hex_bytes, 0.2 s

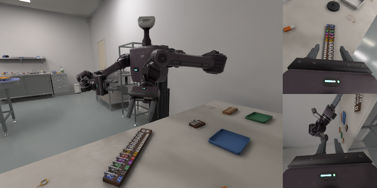R -140 110 686, 91 -1 -41, 3 100 4, 29. L -12 186 447, -26 70 -66, -93 0 36, 70. Camera 295, 0 23 97, 100 2 0

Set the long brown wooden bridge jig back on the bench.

800800800800800800BD980C7FE7318008008005CE
